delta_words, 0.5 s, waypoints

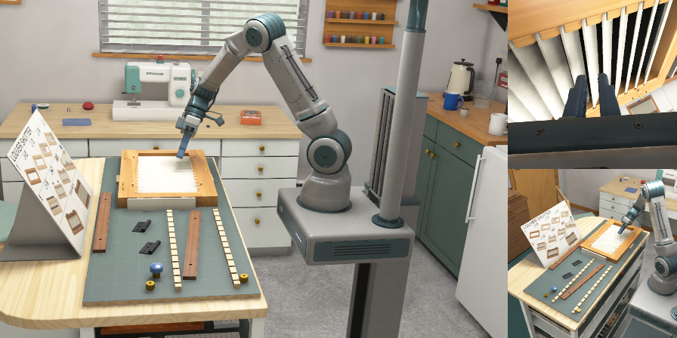R -202 609 1823, -26 86 -44, 16 -41 -90, 13. Base. Camera 708, 2 33 94, 100 -6 0

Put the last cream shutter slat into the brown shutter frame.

R right 32 down 5 near 187 tipaway 21 cw 1 tipleft 8 B500500500
